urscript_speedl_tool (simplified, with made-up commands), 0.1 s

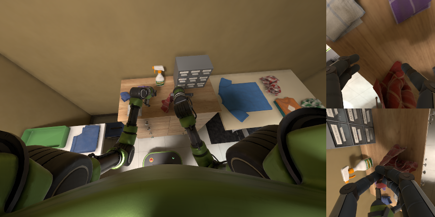R 84 609 425, -4 80 59, 6 59 -80, 0, tips 0 -7 144, 12 -2 144, -12 1 146. L -92 747 461, 8 99 12, 55 -14 82, 84, tips 0 51 146, 12 -50 146, -12 -50 147. Base. Camera 1015, 0 89 46, 100 0 0

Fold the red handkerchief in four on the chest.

right: speedl(in_tool([0.000, 0.000, 0.000, 0.00, 0.00, 0.00]), a=5)
right: rq_move(255)
right: set_thumb([0.000, 0.000, 0.000])
right: set_index([0.000, 0.000, 0.000])
right: set_middle([0.000, 0.000, 0.000])
left: speedl(in_tool([0.000, 0.000, 0.000, 0.00, 0.00, 0.00]), a=5)
left: rq_move(83)
left: set_thumb([0.000, 0.000, 0.000])
left: set_index([0.000, 0.000, 0.000])
left: set_middle([0.000, 0.000, 0.000])
set_base([0.000, 0.000, 0.00])
